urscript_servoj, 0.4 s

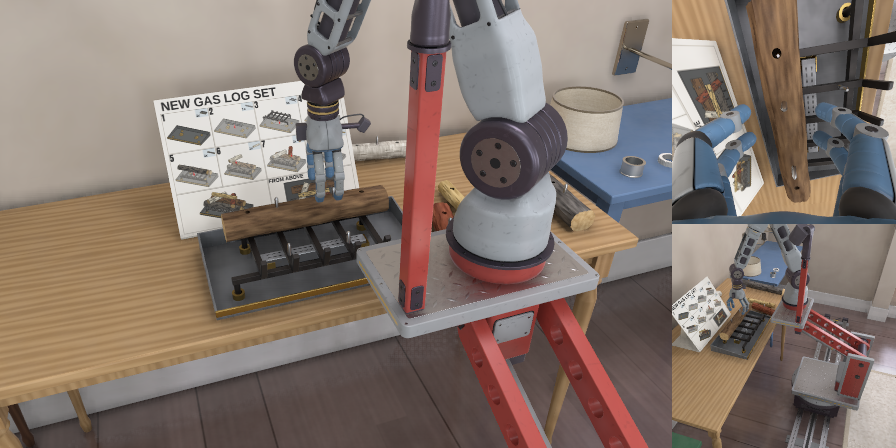R joints -33 20 136 0 24 -140, 593 205 146, 1 1 -100, -99 13 -1, 71, tips 19 -44 146, 18 43 146, -18 43 146, -18 -43 146. Torso joints 417. Base. Camera -413 509 750, 79 -26 -56, -32 -95 -2
servoj([-0.5785, 0.3435, 2.3701, 0.0018, 0.4186, -2.4369])
rq_move(111)
set_thumb([0.019, -0.044, 0.146])
set_index([0.018, 0.043, 0.146])
set_middle([-0.018, 0.043, 0.146])
set_ring([-0.018, -0.043, 0.146])
set_torso([0.417])
set_base([0.000, 0.000, 0.0000])

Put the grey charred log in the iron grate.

servoj([-0.3151, 0.2466, 2.4589, -0.0026, 0.4340, -2.4129])
rq_move(97)
set_thumb([0.019, -0.047, 0.146])
set_index([0.018, 0.047, 0.146])
set_middle([-0.018, 0.046, 0.146])
set_ring([-0.018, -0.047, 0.146])
set_base([0.000, 0.000, -0.0001])
